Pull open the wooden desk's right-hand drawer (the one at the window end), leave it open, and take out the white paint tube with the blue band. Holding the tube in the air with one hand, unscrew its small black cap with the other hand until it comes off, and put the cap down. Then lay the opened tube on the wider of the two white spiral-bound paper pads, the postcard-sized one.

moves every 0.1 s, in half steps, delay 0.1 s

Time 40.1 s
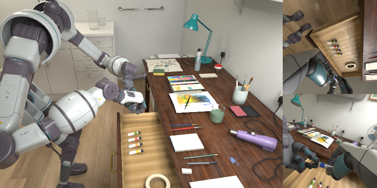C530 R492657475505595531597488521002t522546653i530569655m505567654e379628377 L488658493522500403536407508000t520457653i525431655m509444579e422650639

L500500500497500512500
L500500500497500512500
L500500500497502512500
L501500498497502512500
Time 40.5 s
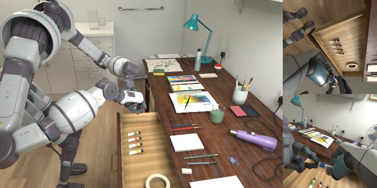C530 R492657475505595531597488521002t522546653i530569655m505567654e379628377 L488658493522500403543410510000t520457653i525431655m509444579e423651639

L501500498497500512500t513475491
L500500500498500511500
L500500500500500507500
hold
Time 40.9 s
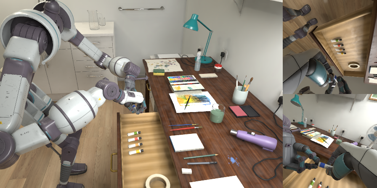C530 R492657475505595531597488521002t522546653i530569655m505567654e379628377 L488658493522500402550414511000t521457653i525431655m509444579e423651638

hold
L501500498494500523500t504478492i504520492
L503500499489500545500t500481494i503517494
L503500499487500559500t498484495i502515494
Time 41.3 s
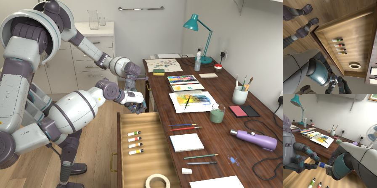C530 R492657475506595531597488521002t522546653i530569655m505566653e379628377 L488657493522500402558420513000t530457653i526431655m509444579e423652637

L503500499486500563500t498486495i501515494
L501498498482500580500t499487496i502513495
L501500498476500600500t499488496i502512496
L504498498474500610500
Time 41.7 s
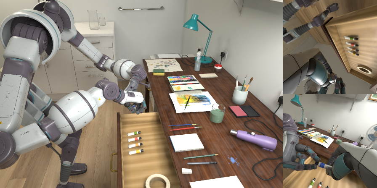C530 R492657475506595531597488521002t522546653i530569655m505566653e379628377 L488657493522501403589459520000t527457653i524430655m509444579e423656630

L504500498475500613500t500489497
L506498499475500613500i502511496
L503502499472500614500t500490497
L503502499472498614500
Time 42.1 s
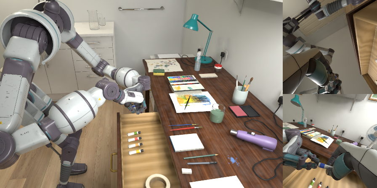C530 R492657475505595531597488521002t522546653i530569655m505567654e379628377 L488657493522501402591536521000t525457653i524430655m509444579e416663622

L502502497472498614500
L503502499473498615500
L503502499472498614500
L501502498472498614500
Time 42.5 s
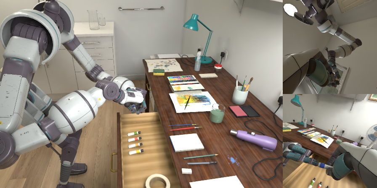C530 R492657475505595531597488521002t521546653i530569655m505567654e379628377 L489657494522501402537592509000t525457653i525430655m509444579e402671616

L499502497472498614500
L499502497475498613500
L499504497475498613500
L499504497473498615500t499489497
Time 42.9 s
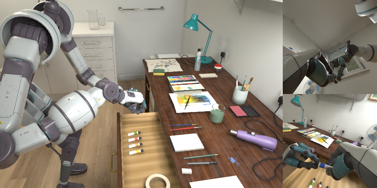C530 R492657475505595531597488521002t521546653i530569655m505567654e379628376 L489657494521501402461592492000t525458653i525430655m509444579e384675616

L498504499473496615500
L498502499476496614500
L497500498476498614500
Rt501520493 L498500496476498611500e428516442
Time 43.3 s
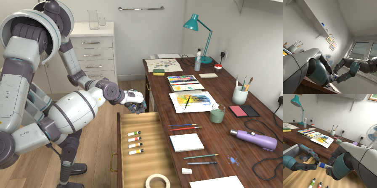C530 R492657475506595531597487521002t522546653i530569655m505567654e379628377 L489658494521500402408535480000t522458653i525431654m509444579e368678614

L498500496477498610500
L498500496477498610500e477514434
L495498497477500610500t504488497i501509497e512512443
L497498498478500611500e547508455
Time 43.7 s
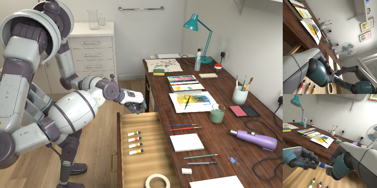C530 R492657475506595531597487521002t521545653i530569655m505567654e379628377 L489659493522499402411459481000t521458653i525431654m509444579e362680603

L498498496477502613500e598498501
L499496497477502613500e631486530
L500500500479502614500e637480532
L501498498478502615500e613484494
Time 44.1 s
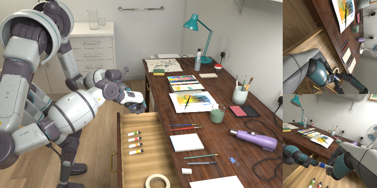C530 R492657475506595531597487521002t521546653i530569655m505567654e379628377 L488659493523498403465407494000t521458653i524431655m509444579e381679605

L499496497478504615500
L501494496476504614500
L501494496477504610500e572488469
L501496503484504578500e559482513
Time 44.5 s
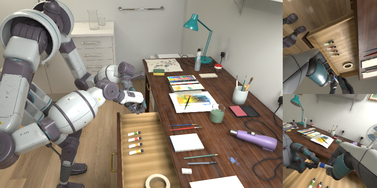C530 R492657475506595531597487521002t521545653i530569655m505567654e379628377 L488658493524499403541410511000t521457653i524430655m509444579e395677597

L500498514494504537500e540482541
L494500530e517486557
L489500541e500490560
L493500536t503491497e493494543
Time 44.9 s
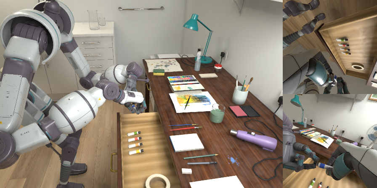C530 R492657475505595531597488521002t521545653i530568655m505567654e379628377 L487658497522501403563424514000t522457653i524430655m509444579e400674607

Lt502494498i501507498e493496517
Lt501496499i501505499m500501501
Lm500501502
Lm500501503
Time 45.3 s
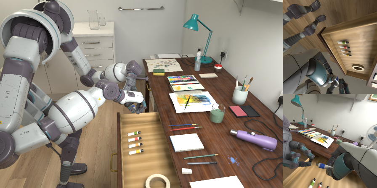C530 R492657475505595531597488521002t521545653i530568655m505567654e379628377 L486658500522500402563423514001t523458653i524429655m509444579e399674609

hold
hold
R525500488499500502500t502519493i499483492m501495498 L510498517508504498500t500494498i501506498
R554500474496500502500t502517494i499485493m501496498 L523498534518508498500t500493498i501507498
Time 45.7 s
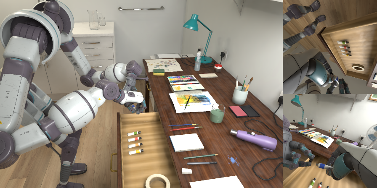C530 R493657474505595531597488521002t521545653i530568655m505567654e380628376 L486658501521502402563423512001t523458653i525430655m509445582e401673609

R583500459495500504500t502515495i499486494m501496499 L538496552529510496500t500492498i501508498m500500499
R595502455495500504500t502515496i500487495m500497499 L543498558535512495500m500499498
R601500450495500504500t502514496i500488495 L545496559536514493500t501491498i501509497
R601502450493500503500t502513496 L545498559538516494500t501490497i502510496m500499498
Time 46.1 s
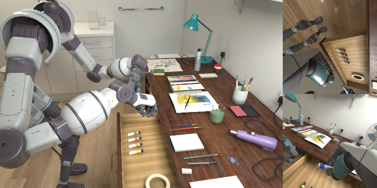C530 R511657466502596527597492522003t521544653i530567654m506568655e394625376 L494658512514522404560420490000t523458653i524430655m509444580e415665617

R601504450493500503500i500489496 L543496558538516494500t501488497i502512496
R600508452494500501500 L545498559538514494500t501487496i502513496e582432546
R600512452494502501500 L543498558538514494500t501485496i502514495e586414562
R598516450493502503500 L544500561538514494500e588396574
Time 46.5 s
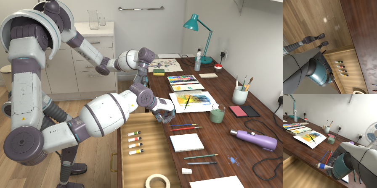C530 R531659455500597523597495523003t521544653i531567654m505568655e408625379 L502659524506546411554424464000t522457653i524430655m509444579e432651627

R600520452493502503500 L542500560538514494500e584388566
R598524450494500501500 L542504560538514494500e576388556
R597526452494500501500 L541504557538516494500e572388544
R594526453493502500500 L541508557538516494500e566388535
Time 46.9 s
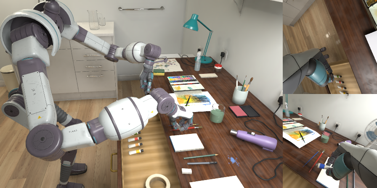C530 R551663446497598520597498523003t521544653i531567654m505568655e422627386 L511660537500567426546434440000t521457653i524431655m509444579e447629638

R582522461493502500500 L543508558538514494500e561390524
R561516471494500501500t503512497i499490496 L543510558538514494500e556392514
R533508483 L541512557538514494500e548406504
L540514556538514494500e544414496
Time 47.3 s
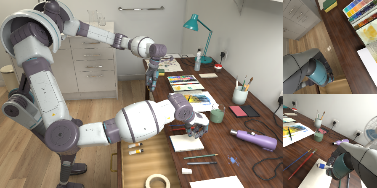C530 R563667439495598517597501523003t521544653i530567654m505568654e432627393 L519663549497584446537450421000t521457653i524431655m509444579e459608642

L538516555538514494500e539426488
L540516556538514494500t503486495m500500499e538426482
R500500500 L541520554538514494500e536432479
L541520554537514491500e532450473
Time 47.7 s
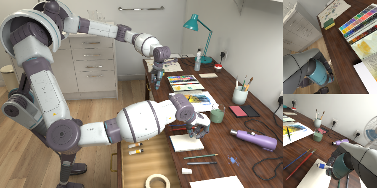C530 R563667439496598517597500523003t521544653i530568654m505568654e432628393 L526666560496594466528468409000t521457653i524431655m509444579e464597640

L539522553537514491500e525470471
L538522552536514493500
L531526543532512495500
L524534533525510495500
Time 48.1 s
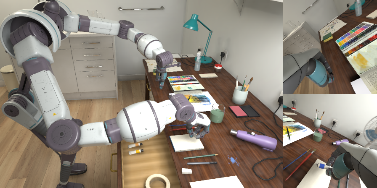C530 R563667439496599517597500523003t521544653i530568654m505568654e432628393 L535672573498600493517493402000t521457653i524431655m509444578e470589633

L515540517515506496500
L506542509
L499536502t504488497i502511496
L498526499501500498500t503492498i501507498
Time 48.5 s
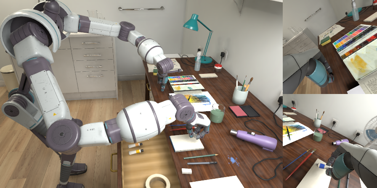C530 R564667439496599517597500523003t521544653i530568654m505568654e432628393 L537679576499600500515500401000t522457653i524431655m509444578e471592630

L499514497t503494498i501506498
Lt502492498m500500501
Lt502490498i501508498
Lt502489497i502509497
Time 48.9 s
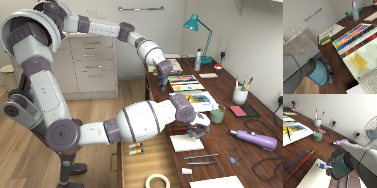C530 R563667439496598517597500523003t521544653i530568654m505568654e432628393 L537680576500600501515501401001t523458653i524431655m509444579e471593630

Lt502487497i502511497
Lt502486496i502512496m500500499
Lt502485495i502513495
R504502501
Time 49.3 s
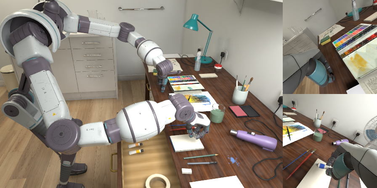C530 R563667439496598517597500523003t521544653i530568654m505568654e432628393 L537680576500600501515501401000t522458653i524431655m509444579e471593630

hold
R503502499 Lt502486496
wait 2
Rt503513496
L501508498
L501502498
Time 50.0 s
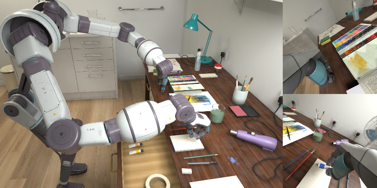C530 R564667439496598517597500523003t521544653i530568655m505568654e432628393 L537680576500600501515501401000t522458653i524431655m509444578e471593630

L501500498t501493498i501507498
Lt501500500i500501500
L500500500t500501500i500499500
hold
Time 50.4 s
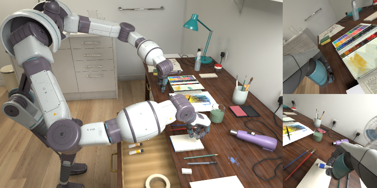C530 R564667439496598517597500523003t522544653i530568655m505568654e432628393 L537680576500600500515500401001t522458653i524430655m509444578e471593630

Lt500500499i500499500
Lt500501500i500499500
Lt500505500i499494500m500500501
Lt500509500i499488499m500500502
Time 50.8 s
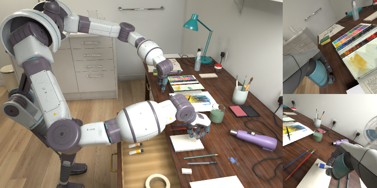C530 R564667439496598517597500523003t522544653i530568655m505568654e432628393 L537680576500600500515500401004t522460653i524429655m509444578e471593630

Lt500511500i498483499m500501509
Lm500501506
Lt499503500i499495500m500502509
Rt504513496m501496498 Li500500501m500500507
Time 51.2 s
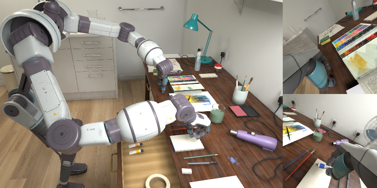C530 R564667439496598517597500523003t522544653i530568655m505568654e432628393 L537680576500600500515500401022t522471653i522412654m509445585e471593630

R497506498 L500490500m500500506e503488502
R491518496 L500472500e504480505
R483534493 L497450501i500501500m500500502e504470512
R475544490 L490436501e504450515
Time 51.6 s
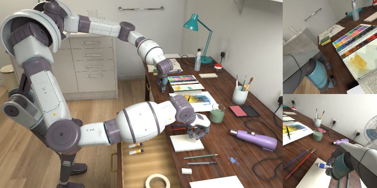C530 R563669439496599517597500523003t522544653i530568655m506567654e430629392 L537676576500600500515500401021t521471653i523413655m509445592e471589631

R477546492 L471426504e505416525
R487534494 L444418508e501386534
R496526499 L421420514e494372542
R500516500 L412422516e488364535
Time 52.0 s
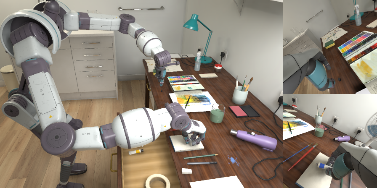C530 R559677437496598517597500523003t522544653i530568655m506567654e427631391 L529662577501600500514500401021t521471653i523413655m509446593e471569638

R500510500 L418428515e485382526
L433440510e484416520
L455464506e487450515
R500506500 L481486504e496474502
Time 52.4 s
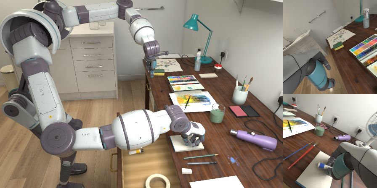C530 R559678437496599517597500523003t522544653i530568655m506567654e427631392 L514648579501600500514500401021t521471653i523413655m509446593e468551643

Le499494502
hold
hold
Rt502510497i499492497m500498499
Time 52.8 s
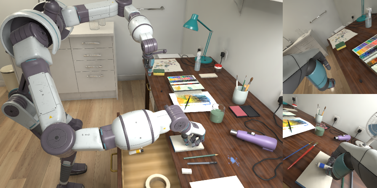C530 R559678437496599517597500523003t522544653i530568655m506567653e427631392 L513647580500600500514500401021t521471653i523413655m509446593e468550643

Rt501503499i500497499m500499500
Rt500499500i500501500m500501500
L500500500
Ri500501500
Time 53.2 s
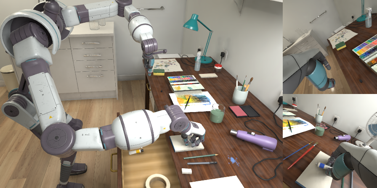C530 R559678437496599517597500523005t522542654i530569655m506567653e427631392 L513647580500600500514500401021t521471653i523413655m509446593e468550643

Rt500499500i500501500m500502501
Rt500497500i500503500m500504501
Rt500493500i500508500m500510501
Rt500491499i500511499m500511500
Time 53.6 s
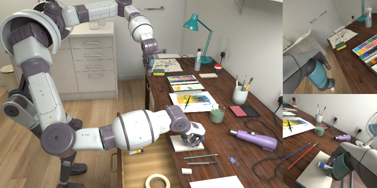C530 R559679437496599517597500523008t522541654i530571655m506568653e427631392 L513647580500600500514500401021t521471653i523413655m509446593e468550643

Rt499487500i500512500m500519501
Rt499487499i499510500m500518501
Rt499489500m499519502
Rm499515502
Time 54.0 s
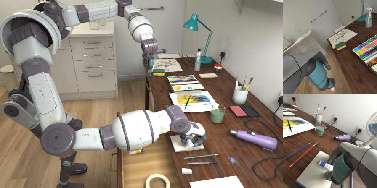C530 R559679437496599517597500523037t521528653i530585655m506585652e426631392 L513647580500600500514500401021t521471653i523413655m509446593e468550643

Rt500502500
Rt500505500m499507502
Rm500504502
Rm500502503
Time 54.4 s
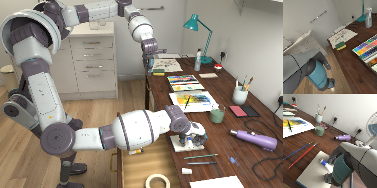C530 R559678437496599517597500523042t521528653i529586655m505593653e426631392 L513647580500600500514500401021t521471653i523413655m509446593e468550643

Rm500501503
Rm500500503
Rt500501500m500499502
Rm500499501
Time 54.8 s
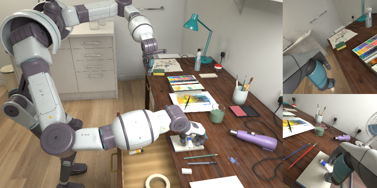C530 R559678437497599517597499523040t521529653i529586655m506591655e426631392 L513647580500600500514500401021t521471653i523413655m509446593e468550643

Rm500498501
R499506502m500498501
R497490501m500497500
R497472501m500496500
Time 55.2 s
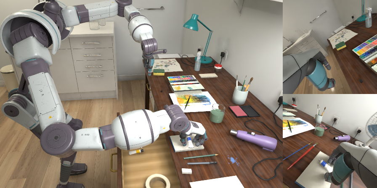C530 R559678437497599516597499523038t521530653i529586655m506590656e426631392 L513647580500600500514500401021t521471653i523413655m509446593e468550643

R493446503m500497499
R482430505
R457420510
R431420514
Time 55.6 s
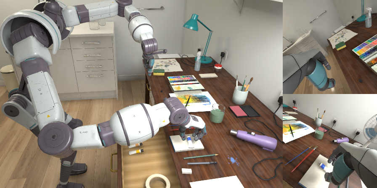C530 R555665438496599517597500523036t521530653i529586655m506586655e425626387 L513647580500600500514500401021t521471653i523413655m509446593e468550643

R416422518
R414424520
R427436519
R445452514
